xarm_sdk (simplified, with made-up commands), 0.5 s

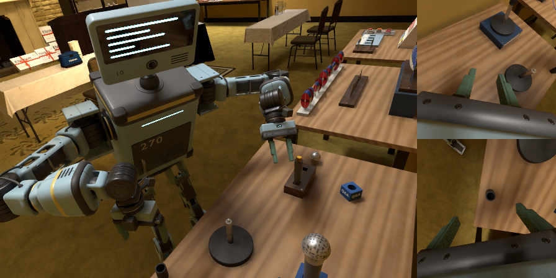R 455 -241 986, 1 3 -100, 70 72 3, 110. L 518 246 1049, 61 -36 -71, -50 -87 0, 41. Base. Camera 1002 -315 1600, -73 43 -53, 56 82 -11
right.set_servo_cartesian([454.9, -240.5, 986.0, 178.4, -0.6, 135.8])
right.set_gripper_position(850)
left.set_servo_cartesian([518.3, 245.5, 1048.9, 179.9, -45.2, -30.0])
left.set_gripper_position(318)
base.move(0.0, 0.0, 0.0)

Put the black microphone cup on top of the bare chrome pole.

right.set_servo_cartesian([454.4, -245.4, 983.1, 179.7, 0.0, 136.4])
left.set_servo_cartesian([518.2, 245.6, 1049.1, 179.9, -45.2, -30.0])
base.move(-0.2, 0.1, 0.0)
